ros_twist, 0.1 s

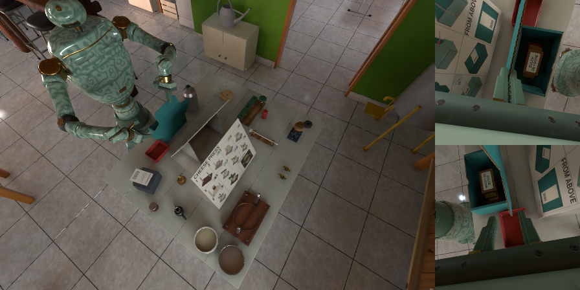R 587 -175 217, 0 62 -79, 100 2 1, 36. L 570 52 264, 24 -34 -91, -97 -3 -25, 2. Base. Camera 1301 -422 1156, -32 38 -87, 81 58 -4

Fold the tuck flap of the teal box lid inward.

right_twist: {linear: {x: 0.000, y: 0.000, z: 0.000}, angular: {x: 0.00, y: 0.00, z: 0.00}}
right_gripper: {position: 0.036}
left_twist: {linear: {x: -0.037, y: -0.005, z: -0.019}, angular: {x: 0.00, y: -0.65, z: 0.01}}
left_gripper: {position: 0.000}
cmd_vel: {linear: {x: 0.000, y: 0.000}, angular: {z: 0.00}}
